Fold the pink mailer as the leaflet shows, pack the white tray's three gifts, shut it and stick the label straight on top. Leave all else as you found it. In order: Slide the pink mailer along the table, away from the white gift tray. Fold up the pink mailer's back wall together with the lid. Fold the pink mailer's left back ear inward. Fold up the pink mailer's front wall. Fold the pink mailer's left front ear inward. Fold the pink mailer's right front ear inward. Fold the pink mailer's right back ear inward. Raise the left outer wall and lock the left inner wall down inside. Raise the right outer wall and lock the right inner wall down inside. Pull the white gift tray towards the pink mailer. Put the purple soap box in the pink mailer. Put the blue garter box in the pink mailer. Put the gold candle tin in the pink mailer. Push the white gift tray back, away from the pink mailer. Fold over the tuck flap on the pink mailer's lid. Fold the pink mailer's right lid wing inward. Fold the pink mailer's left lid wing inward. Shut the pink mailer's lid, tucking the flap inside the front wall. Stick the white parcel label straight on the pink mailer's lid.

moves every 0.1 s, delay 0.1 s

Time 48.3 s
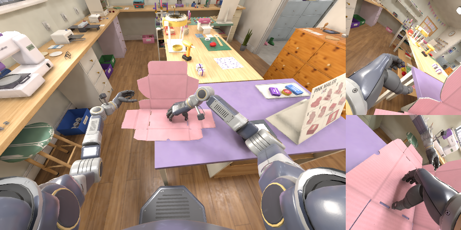C551 R507639352498599515400499496079t518499625i520591626m504594625r488594622l472596606e585602293 L434631394589524538539500408070t515496625i521411626m504411625r488410622l472408608e418619275 E498551

R503512498t503499500
Ri501502500
Rt502499500i502502500 L507500503500502499500
L518500509500506499500
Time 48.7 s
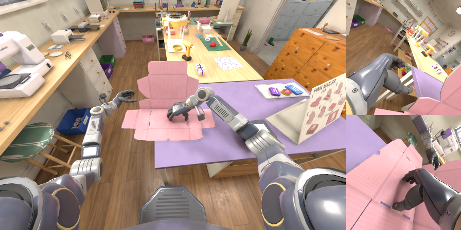C551 R507639352498599514400499496079t518499624i520591626m504594625r488594622l472596606e585602293 L434631394589524538539500408070t515496625i521411626m504411625r488410622l472408608e418619276 E498551

Rt501499500i502503500 L526500513500509500500
L527500514500510501500
Rt500499500i502504499 L523500504500510501500
L515499490500510500500
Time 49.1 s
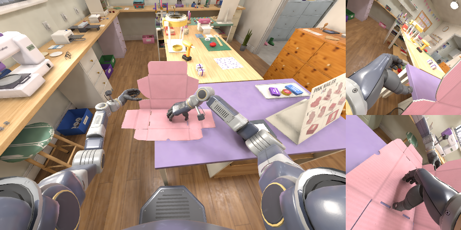C551 R507639352498599514400499497079t518499624i520592626m504594625r488594622l472596606e585602293 L444632399593524527528500404070t515496625i521411626m504411625r488410622l472408608e419614284 E498551

Rt499498500i502504499 L509500479500510500500
Ri502504500 L508500475500510500500
Rt498498500 L510500475500510500500
Ri502505500 L512499476500510500500t500500499
